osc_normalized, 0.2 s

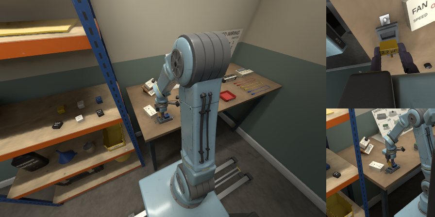R 427 -32 77, -1 1 -100, 100 -7 -1, 35. Camera 13 151 595, 64 -29 -71, -42 -91 0

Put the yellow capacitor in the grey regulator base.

[0.014, 0.007, -0.072, -0.001, 0.001, 0.086, 0.34]
